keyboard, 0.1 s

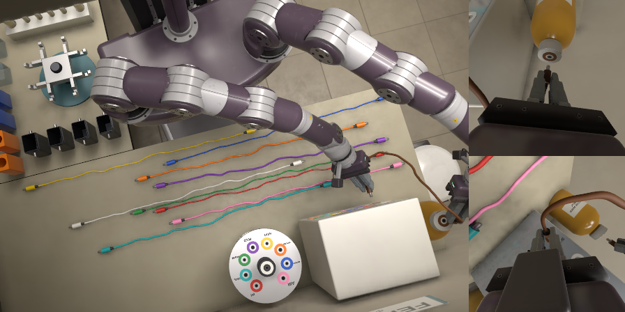R 391 1238 100, 62 58 -54, 75 -63 18, 14. L 560 1077 8, -6 77 -64, 100 0 -9, 14. Base. Camera 1343, 0 99 15, 100 0 0

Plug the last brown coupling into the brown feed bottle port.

R> d2 s4 x14 L> f5 x14
